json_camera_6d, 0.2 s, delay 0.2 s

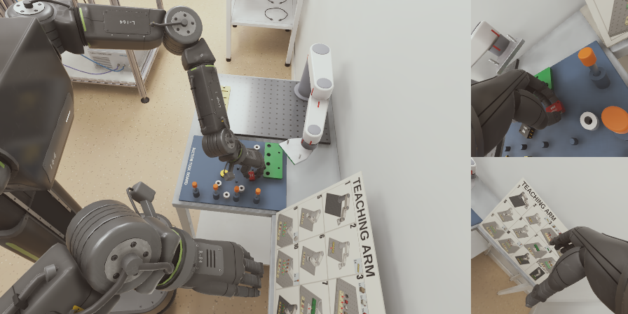R -23 166 435, -3 57 82, 100 -4 6, 81, tips 13 -10 103, 18 89 104, 3 90 105, -11 90 102, -24 88 86. L 51 56 914, -2 56 83, -97 19 -16, 12, tips 12 -26 104, 20 -50 106, 5 -52 105, -8 -34 52, -17 -34 47. Base. Camera 807, 2 -57 -82
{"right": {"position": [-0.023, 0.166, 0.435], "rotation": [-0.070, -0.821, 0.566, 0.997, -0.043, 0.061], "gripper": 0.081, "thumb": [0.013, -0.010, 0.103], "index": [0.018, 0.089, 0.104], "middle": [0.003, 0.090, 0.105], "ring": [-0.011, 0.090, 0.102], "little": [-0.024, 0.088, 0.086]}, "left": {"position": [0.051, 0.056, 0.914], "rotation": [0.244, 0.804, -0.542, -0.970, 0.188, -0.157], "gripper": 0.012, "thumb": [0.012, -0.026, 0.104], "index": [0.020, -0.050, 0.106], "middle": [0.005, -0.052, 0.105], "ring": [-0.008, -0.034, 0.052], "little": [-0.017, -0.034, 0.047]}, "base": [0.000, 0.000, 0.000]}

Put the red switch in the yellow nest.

{"right": {"position": [-0.023, 0.166, 0.435], "rotation": [-0.070, -0.821, 0.566, 0.997, -0.043, 0.061], "gripper": 0.081, "thumb": [0.013, -0.010, 0.103], "index": [0.018, 0.089, 0.104], "middle": [0.003, 0.090, 0.105], "ring": [-0.011, 0.090, 0.102], "little": [-0.024, 0.088, 0.086]}, "left": {"position": [0.040, 0.010, 0.917], "rotation": [0.384, 0.765, -0.517, -0.923, 0.302, -0.237], "gripper": 0.000, "thumb": [0.014, -0.040, 0.100], "index": [0.019, -0.042, 0.103], "middle": [0.005, -0.046, 0.103], "ring": [-0.008, -0.034, 0.050], "little": [-0.017, -0.034, 0.045]}, "base": [0.000, 0.000, 0.000]}
